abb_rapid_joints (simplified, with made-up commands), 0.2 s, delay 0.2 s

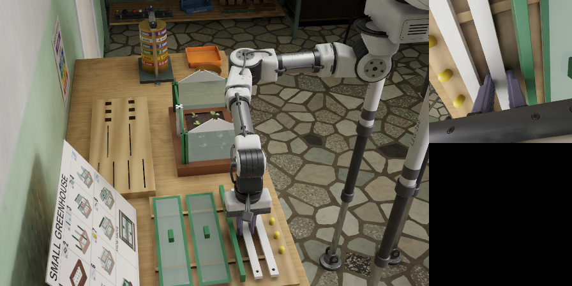R joints 11 88 -99 96 87 -82 -3, 661 319 26, 0 0 -100, 100 -1 0, 19. Torso joints 639. Base. Camera 906 1211 1013, -14 -78 -61, -99 17 1
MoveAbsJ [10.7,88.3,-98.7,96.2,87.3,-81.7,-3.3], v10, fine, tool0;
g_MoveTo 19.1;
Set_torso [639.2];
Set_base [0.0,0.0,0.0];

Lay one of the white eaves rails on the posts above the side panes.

MoveAbsJ [11.4,94.9,-92.4,97.3,94.4,-87.1,-3.5], v300, fine, tool0;
g_MoveTo 0.0;
